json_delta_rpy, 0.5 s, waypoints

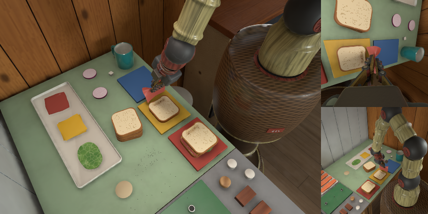R 33 -442 106, -34 -25 -91, -74 -52 42, 3. Base. Camera 616 -441 759, -59 2 -80, 4 100 0

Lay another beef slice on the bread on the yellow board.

{"arm": {"position": {"x": 54.3, "y": 36.7, "z": -55.2}, "rotation": {"roll": 0.1, "pitch": 0.2, "yaw": -0.6}, "grip": 0.04}, "base": {"forward": 0.0, "left": -0.2, "turn_left": 0.0}}
